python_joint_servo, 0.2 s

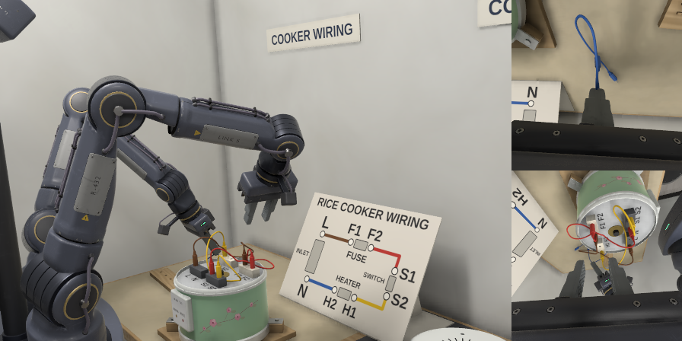R joints -26 23 -35 84 29 82 -105, 473 -147 304, -4 59 -81, -100 -5 2, 32. L joints 5 23 14 120 -73 28 70, 485 186 134, 47 0 -88, -7 100 -3, 0. Torso joints 507. Base. Camera 17 -1198 606, 40 90 -17, 91 -41 -7
right.servo_j([-0.448, 0.407, -0.608, 1.464, 0.506, 1.437, -1.828])
right.gripper.move(0.032)
left.servo_j([0.085, 0.408, 0.251, 2.093, -1.271, 0.491, 1.224])
left.gripper.move(0.000)
torso.move(0.507)
base.move(0.000, 0.000, 0.000)

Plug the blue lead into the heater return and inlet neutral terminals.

right.servo_j([-0.492, 0.367, -0.617, 1.514, 0.497, 1.382, -1.763])
right.gripper.move(0.035)
left.servo_j([0.195, 0.273, 0.390, 2.053, -0.956, 0.526, 0.814])
